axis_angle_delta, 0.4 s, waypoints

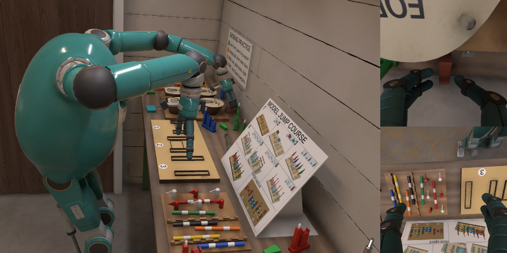R 331 -363 202, 0 0 -100, 0 100 0, 126, tips 0 -75 146, 12 74 147, -12 74 147. L 688 331 50, 41 -2 -91, 2 100 -1, 36, tips 0 27 145, 12 -26 147, -12 -26 147. Base. Camera 155 -1269 685, 18 89 -42, 98 -16 9

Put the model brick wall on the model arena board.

right position: 0.0 0.0 0.0; thumb: 0.0 0.0 0.0; index: 0.0 0.0 0.0; middle: 0.0 0.0 0.0
left position: -0.1 0.1 -2.1; rotation: -0.21 -0.44 -0.87 0.2; gripper: 3.6; thumb: 0.0 -0.1 0.0; index: 0.0 0.0 0.0; middle: 0.0 0.0 0.0
base: 0.0 0.0 0.0
